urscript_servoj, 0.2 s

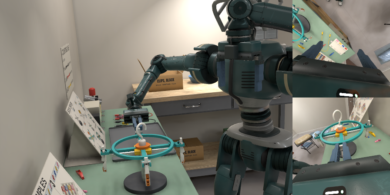R joints 115 95 -148 110 2 38 -121, 400 -297 1021, 52 82 -25, 84 -54 1, 11. L joints 130 46 -102 93 -62 105 -132, 433 238 1272, 0 0 -100, 0 100 0, 110. Torso joints 473. Base. Camera 1218 805 1476, -60 -76 -23, -77 63 -7
servoj([2.0068, 1.6553, -2.5810, 1.9230, 0.0290, 0.6547, -2.1189]) # right
rq_move(230) # right
servoj([2.2676, 0.8081, -1.7840, 1.6298, -1.0742, 1.8378, -2.3023]) # left
rq_move(0) # left
set_torso([0.473])
set_base([0.000, 0.000, 0.0000])

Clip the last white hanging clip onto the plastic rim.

servoj([1.9824, 1.6387, -2.5802, 1.9148, 0.0702, 0.6569, -2.1629]) # right
rq_move(255) # right
set_base([0.000, 0.000, 0.0002])
